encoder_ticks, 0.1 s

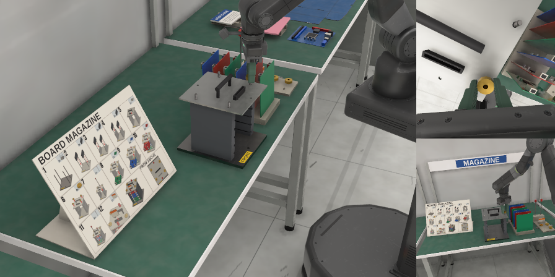R joints -57 36 88 0 56 -168, 378 374 1025, 0 0 -100, 71 -70 0, 27. Torso joints 537. Base. Camera -606 1737 1906, 54 -63 -55, -76 -65 0
1396,2463,3046,2046,2683,134,27,537,0,0,2048

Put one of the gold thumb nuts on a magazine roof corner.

1396,2464,3047,2046,2681,134,22,537,0,0,2048
